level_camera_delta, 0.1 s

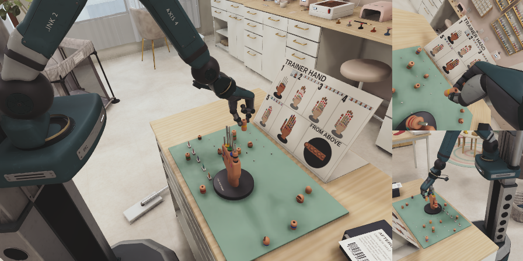R 98 485 704, 8 99 -11, 86 -1 51, 5, tips 15 32 124, 16 59 125, 7 44 64. Base. Camera 685, -7 58 81, 99 12 0

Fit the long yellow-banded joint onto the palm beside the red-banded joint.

R475458472500504501495t501510497i502491497m500500499 B500500500
